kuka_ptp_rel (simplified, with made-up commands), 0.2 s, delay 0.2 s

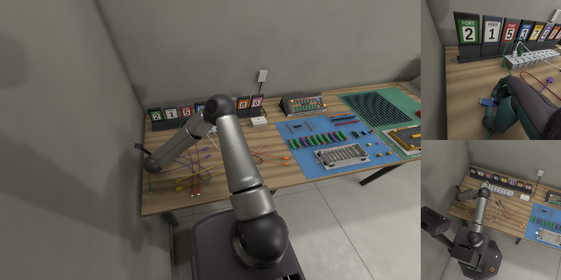R joints -6 72 49 99 58 -69 -10, 544 301 -3, 32 35 -88, 74 -67 0, 13, tips 17 27 106, 17 67 108, 6 44 74, -10 40 66, -21 39 59. Torso joints 684. Base. Camera 16 140 762, 60 -12 -79, -19 -98 0

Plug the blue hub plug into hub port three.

GRIP(12.4)
SET_ring({ring_x 0.1, ring_y -0.3, ring_z -1.2})
